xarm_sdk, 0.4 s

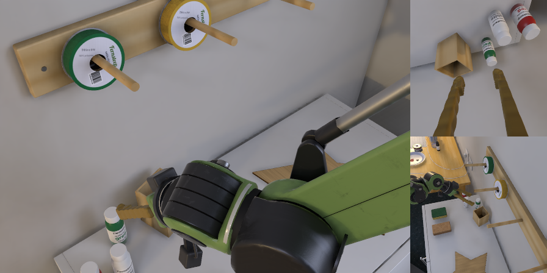R 385 660 162, 51 47 -72, -68 73 0, 56. Camera -30 502 732, 71 9 -70, 11 -99 -1
arm.set_servo_cartesian([384.7, 659.5, 161.9, -179.8, 43.9, -136.8])
arm.set_gripper_position(496)

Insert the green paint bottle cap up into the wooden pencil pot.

arm.set_servo_cartesian([376.5, 694.5, 143.4, -179.6, 45.0, -135.2])
